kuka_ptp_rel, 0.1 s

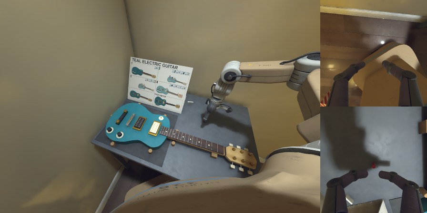R joints 94 60 -113 99 -69 -2 8, 355 -427 810, 0 0 -100, -50 86 0, 22, tips 0 -20 130, 0 19 130. L joints 16 27 -120 51 0 -20 -97, 51 330 430, 0 0 -100, 84 -54 0, 40, tips 0 28 146, 0 -28 147. Torso joints 480. Base. Head -20 49. Camera 95 -28 1347, 62 -23 -75, -34 -94 0

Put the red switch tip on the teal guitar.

R: PTP_REL {A1 0.04, A2 -0.04, A3 0.00, A4 -0.24, A5 -0.02, A6 0.11, A7 -0.18}
R: GRIP(22.0)
L: GRIP(40.0)
